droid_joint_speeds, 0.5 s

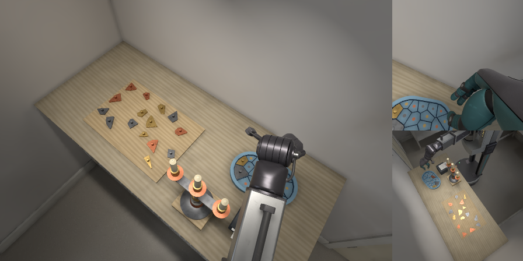R joints -30 104 140 -21 -73 36, 684 308 289, 1 1 -100, 100 -9 1, 20, tips 15 30 122, 24 65 123, 6 65 123, -8 31 78, -18 32 70. Torso joints 695. Base. Camera 287 259 971, 32 37 -87, 75 -66 1

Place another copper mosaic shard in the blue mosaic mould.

[-0.14, 0.05, 0.086, -0.23, -0.24, 0.42, 0.79, 0.000, 0.000, 0.000, 0.000, 0.000, 0.000, 0.000, 0.000, 0.000, 0.000, 0.000, 0.000, 0.000, 0.000, 0.000, 0.000, 0.000, 0.000, 0.000]
